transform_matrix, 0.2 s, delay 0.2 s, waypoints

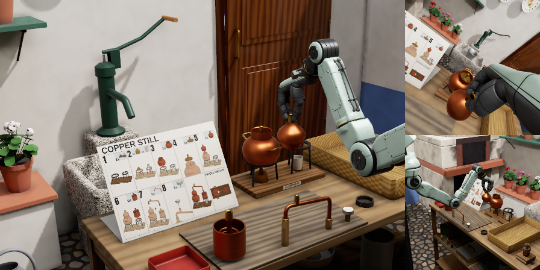R 546 495 1140, 1 -1 -100, 67 74 0, 10, tips 19 40 148, 31 70 149, 8 69 149, -13 52 68. Base. Camera -1153 192 1706, 88 32 -34, 33 -94 -3
matrix: -0.744 0.669 0.010 0.546 0.669 0.744 -0.007 0.495 -0.012 0.001 -1.000 1.140; gripper: 0.010; thumb: 0.019 0.040 0.148; index: 0.031 0.070 0.149; middle: 0.008 0.069 0.149; ring: -0.013 0.052 0.068
base: 0.000 0.000 0.000

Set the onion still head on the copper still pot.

matrix: -0.712 0.703 -0.001 0.592 0.703 0.712 0.005 0.575 0.004 0.003 -1.000 1.190; gripper: 0.000; thumb: 0.021 0.055 0.143; index: 0.030 0.063 0.147; middle: 0.008 0.063 0.146; ring: -0.013 0.051 0.068
base: 0.000 0.000 -0.001
